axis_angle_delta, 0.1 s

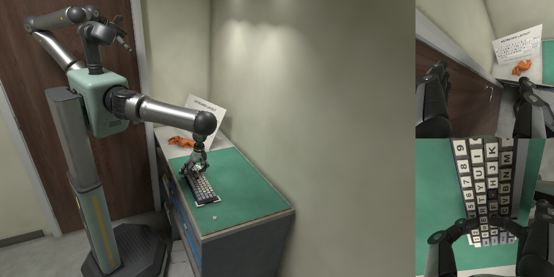R 380 -332 48, -6 1 -100, -93 36 6, 13, tips 0 -17 129, 23 93 137, 0 14 131, -23 93 137. L 328 244 675, 75 16 -64, -17 -89 -41, 126, tips 0 76 145, 23 -74 147, 0 -74 147, -23 -74 147. Base. Camera -322 -1169 871, 59 64 -48, 74 -67 2

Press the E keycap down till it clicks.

right position: -0.1 0.1 0.3; rotation: 0.10 -0.68 -0.72 0.2; gripper: 0.4; thumb: 0.0 0.6 0.0; index: 0.0 0.9 -0.8; middle: 0.0 -0.6 0.0; ring: 0.0 0.9 -0.8
left rotation: -0.81 -0.59 0.02 0.1
base: 0.0 0.0 0.0
